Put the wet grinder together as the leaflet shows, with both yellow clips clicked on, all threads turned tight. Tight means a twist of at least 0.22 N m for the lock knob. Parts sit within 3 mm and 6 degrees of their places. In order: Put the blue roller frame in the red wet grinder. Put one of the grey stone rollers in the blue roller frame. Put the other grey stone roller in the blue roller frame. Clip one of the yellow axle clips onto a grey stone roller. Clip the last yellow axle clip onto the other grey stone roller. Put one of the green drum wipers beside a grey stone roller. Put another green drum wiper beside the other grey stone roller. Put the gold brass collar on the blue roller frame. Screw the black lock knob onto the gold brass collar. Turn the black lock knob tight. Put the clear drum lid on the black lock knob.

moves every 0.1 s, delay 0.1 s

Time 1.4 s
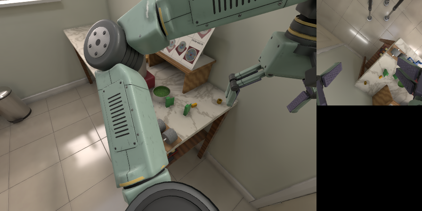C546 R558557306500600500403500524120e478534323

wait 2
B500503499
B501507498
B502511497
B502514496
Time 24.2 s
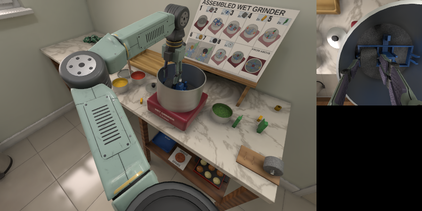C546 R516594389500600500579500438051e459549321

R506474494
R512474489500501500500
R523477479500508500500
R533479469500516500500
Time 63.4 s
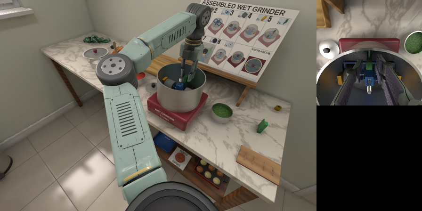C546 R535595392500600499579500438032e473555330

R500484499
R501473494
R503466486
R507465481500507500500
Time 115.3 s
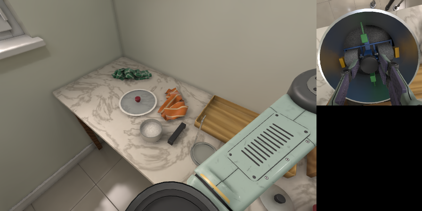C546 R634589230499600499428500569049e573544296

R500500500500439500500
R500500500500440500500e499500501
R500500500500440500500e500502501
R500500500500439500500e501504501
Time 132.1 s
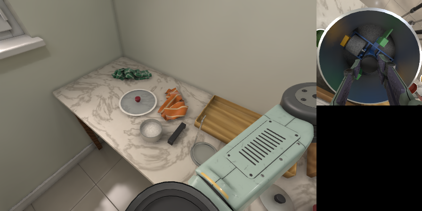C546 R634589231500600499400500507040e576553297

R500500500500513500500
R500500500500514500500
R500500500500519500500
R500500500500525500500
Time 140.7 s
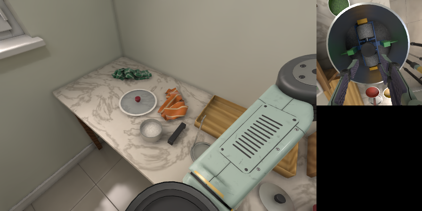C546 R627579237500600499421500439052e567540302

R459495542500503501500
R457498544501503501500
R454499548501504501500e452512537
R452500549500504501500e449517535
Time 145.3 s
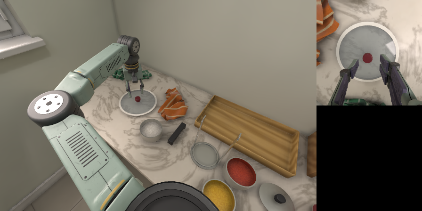C546 R470621391500600499403500475052e437568308

R503522502
R502522501
R501520500
R500516500
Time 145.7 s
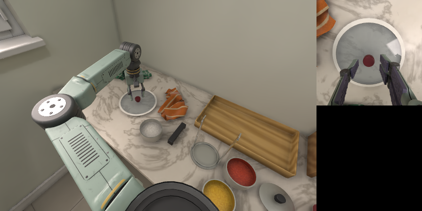C546 R471628392500600500403500475052e437571308

R500509500
hold
hold
hold
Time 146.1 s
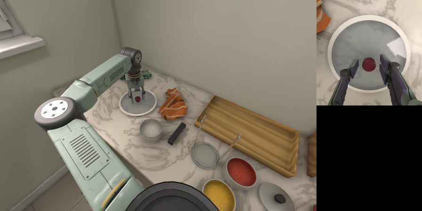C546 R472633392500600500403500475052e437574308

R500499500500501500460
R500500500500501500460
R500500500500500500460
R500500500500500500460
R500500500500500500462
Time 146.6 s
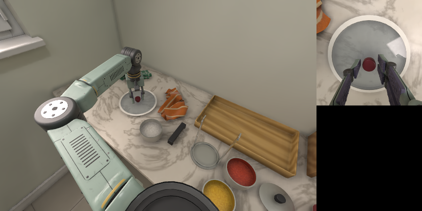C546 R472632392500600500403500476038e437573308

hold
hold
hold
R500495500
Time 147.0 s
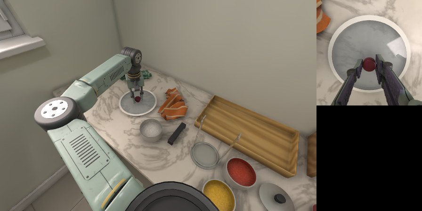C546 R472632392500600500403500476031e437573308

R500487500
R501479499
R503474497
R507469492500501500500
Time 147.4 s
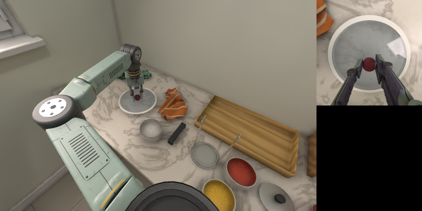C546 R472628392500600500403500476031e437571308

R514460485500504500500
R523455477500507500500
R531453470499510500500
R537454464499513500500
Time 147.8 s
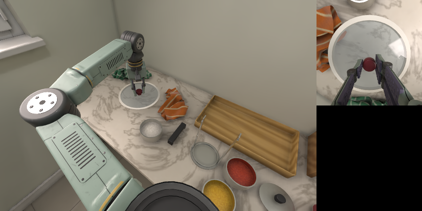C546 R477613386500600501402500481031e436563306

R538456462499513500500
R540456461499513500500
R541456460499514499500
R541459460499514499500
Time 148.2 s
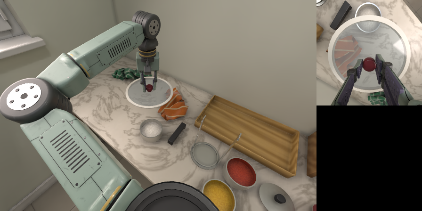C546 R493594371499600501400499498031e437554303

R542459459499513499500
R542464461499513500500
R541470462499513500500
R541477462499513500500
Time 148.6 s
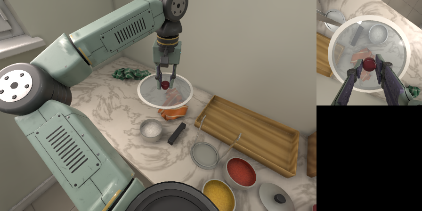C546 R507579356500600501401500515031e440545303

R541484462500513499500
R543491461500514499500e518488510
R544496460499514499500e521488512
R545499459499514500500e525487514
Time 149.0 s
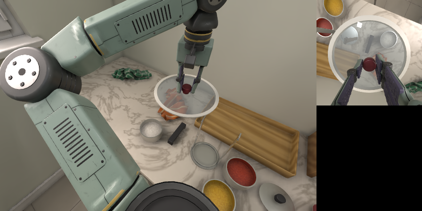C546 R526571338500600501407499536031e447539307

R546501458499514500500e528488516
R547502458500514499500e532489517
R546502459499514499500e537496522
R545501459499514499500e543501527
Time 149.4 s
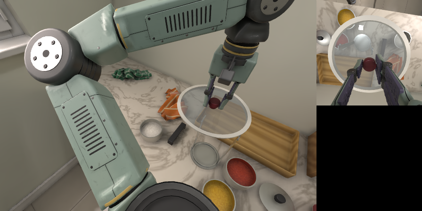C546 R545571321499600501415499553031e458534313

R543501460499513499500e546501525
R542501460500513499500e551505525
R540500460500513500500e553501518
R539499460499513500500e556502515
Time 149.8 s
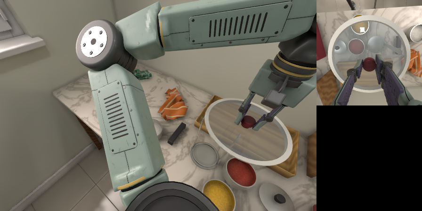C546 R563572305500600501427499569031e478534323

R539499460499513499500e558503512
R540500458500513499500e559499506
R542500456500514499500e566503503
R543500454500514500500e569503497
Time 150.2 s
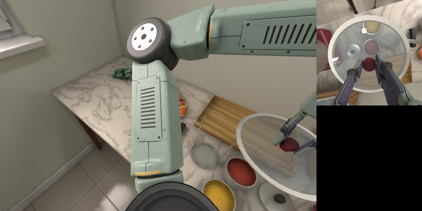C546 R579571288500600500441499581031e502534327

R544501453499515500500e566499489
R544500454499515499500e561496482
R543499455500514499500e563506481
R542500457500514499500e561509478
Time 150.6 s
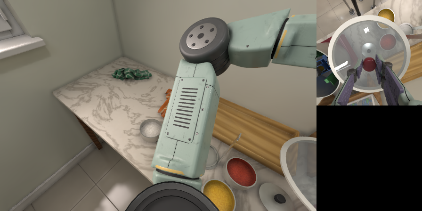C546 R597572268499600500460500592031e530534323

R542501457500514499500
R541501457500514499500
R541501458500513499500
R540502460499513499500
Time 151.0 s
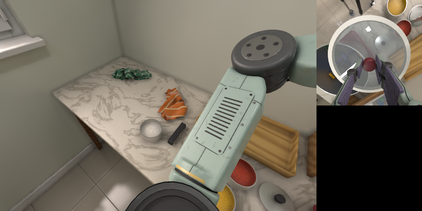C546 R614572250499600501479499598031e554536312

R539502461499513499500
R534502466500511499500
R526502475500507499500
R516501485500504499500
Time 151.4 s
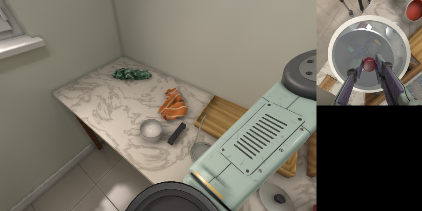C546 R629573234499600500496500600031e570537296

R507500496
R502499500
hold
hold
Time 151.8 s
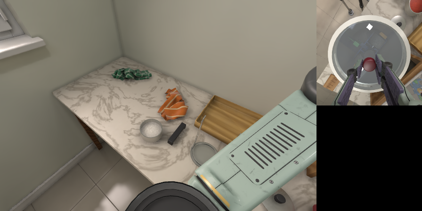C546 R634573230500600501500499600031e573538292

R500506501
R499512501
R499513500
R500510500499500499500
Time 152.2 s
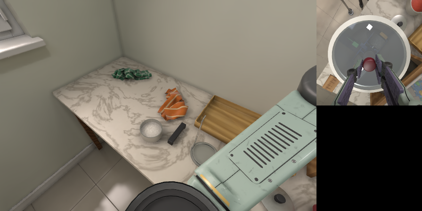C546 R633577230500600500500500600031e573539293

R500508500
R500508501
hold
hold
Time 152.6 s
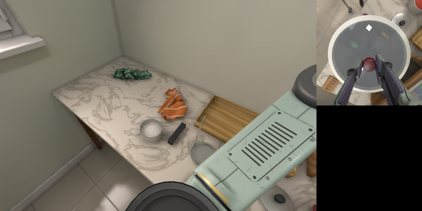C546 R633580230501600500500500600031e573541295

hold
R500501500500500500521
hold
hold
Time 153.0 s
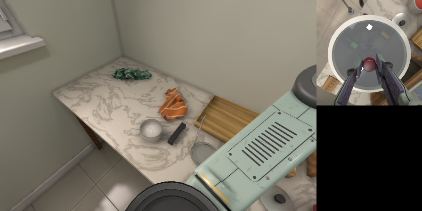C546 R633580230501600500500500600034e573541295

hold
hold
hold
R499495500
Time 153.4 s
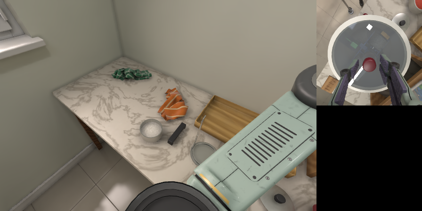C546 R633580230501600500500500600052e573541295

R498486500
R491478499
R481474499
R467474498
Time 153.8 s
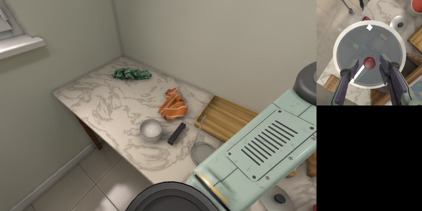C546 R631574230501600500500500600052e572539294

R454477498
R447481498
R449486498
R458491498e481489511
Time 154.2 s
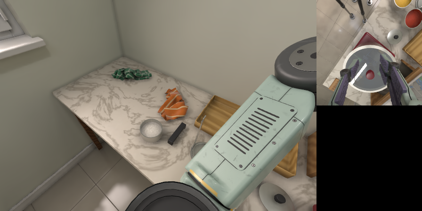C546 R612565230502600500500500600052e564533300

R468494498
R481496499
hold
R499500500
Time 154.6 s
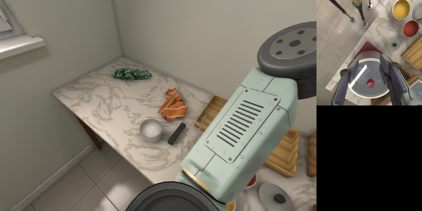C546 R601563229501600500500500600052e558530304

hold
hold
hold
hold
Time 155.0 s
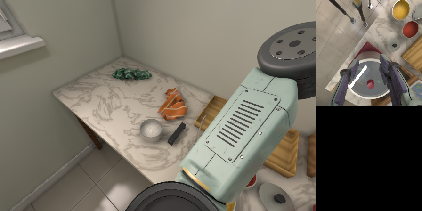C546 R601563229501600500500500600052e558530304

hold
hold
hold
hold
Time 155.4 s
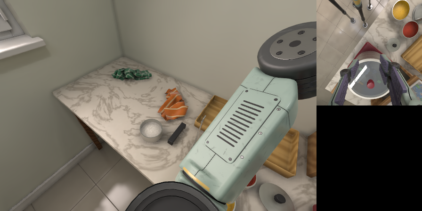C546 R601563229501600500500500600052e558530304

done
